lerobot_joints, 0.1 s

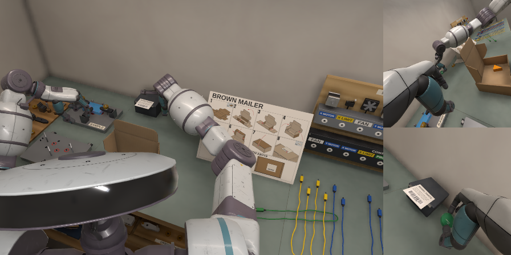R joints 91 16 -59 58 32 -68 45, 1007 -92 72, 2 -1 -100, 99 -13 2, 22, tips 25 29 133, 26 86 135, 9 56 78. L joints 70 29 -9 84 79 -96 -47, 801 253 208, 8 -23 -97, -33 91 -25, 24, tips 21 -27 153, 22 -89 154, 8 -54 93. Torso joints 472. Base. Camera -145 -117 1009, 73 -6 -68, -6 -100 3
{"right_j1.pos": 90.7, "right_j2.pos": 16.2, "right_j3.pos": -59.3, "right_j4.pos": 57.8, "right_j5.pos": 32.0, "right_j6.pos": -68.3, "right_j7.pos": 44.9, "right_grip.pos": 18, "right_thumb_x.pos": 24.5, "right_thumb_y.pos": 29.3, "right_thumb_z.pos": 133.3, "right_index_x.pos": 25.7, "right_index_y.pos": 86.5, "right_index_z.pos": 135.2, "right_middle_x.pos": 8.5, "right_middle_y.pos": 56.1, "right_middle_z.pos": 78.2, "left_j1.pos": 70.0, "left_j2.pos": 29.0, "left_j3.pos": -9.3, "left_j4.pos": 83.8, "left_j5.pos": 78.5, "left_j6.pos": -95.6, "left_j7.pos": -46.6, "left_grip.pos": 20, "left_thumb_x.pos": 21.4, "left_thumb_y.pos": -27.5, "left_thumb_z.pos": 153.4, "left_index_x.pos": 22.4, "left_index_y.pos": -88.7, "left_index_z.pos": 154.3, "left_middle_x.pos": 8.5, "left_middle_y.pos": -54.2, "left_middle_z.pos": 92.9, "t1.pos": 472.2, "forward.pos": 0.0, "left.pos": 0.0, "turn_left.pos": 0.0}

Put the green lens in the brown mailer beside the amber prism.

{"right_j1.pos": 90.9, "right_j2.pos": 20.1, "right_j3.pos": -59.1, "right_j4.pos": 66.5, "right_j5.pos": 34.1, "right_j6.pos": -72.7, "right_j7.pos": 45.0, "right_grip.pos": 5, "right_thumb_x.pos": 24.4, "right_thumb_y.pos": 38.5, "right_thumb_z.pos": 130.8, "right_index_x.pos": 27.2, "right_index_y.pos": 76.4, "right_index_z.pos": 131.9, "right_middle_x.pos": 8.6, "right_middle_y.pos": 56.2, "right_middle_z.pos": 78.1, "left_j1.pos": 69.8, "left_j2.pos": 29.0, "left_j3.pos": -9.2, "left_j4.pos": 84.0, "left_j5.pos": 78.5, "left_j6.pos": -95.6, "left_j7.pos": -46.5, "left_grip.pos": 20, "left_thumb_x.pos": 21.6, "left_thumb_y.pos": -27.4, "left_thumb_z.pos": 153.4, "left_index_x.pos": 22.3, "left_index_y.pos": -88.8, "left_index_z.pos": 154.3, "left_middle_x.pos": 8.7, "left_middle_y.pos": -54.3, "left_middle_z.pos": 93.4, "t1.pos": 472.8, "forward.pos": -0.1, "left.pos": 0.1, "turn_left.pos": 0.0}
